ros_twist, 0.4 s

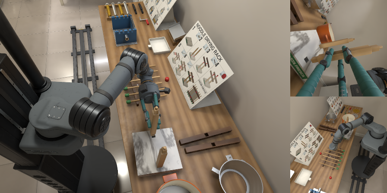R 439 58 155, 18 -98 0, 50 9 86, 35. Base. Camera 384 -323 900, 1 58 -82, 100 4 3

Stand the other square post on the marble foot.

twist: {linear: {x: 0.009, y: -0.001, z: -0.021}, angular: {x: 0.00, y: 0.00, z: 0.00}}
gripper: {position: 0.000}
cmd_vel: {linear: {x: 0.000, y: 0.000}, angular: {z: 0.000}}
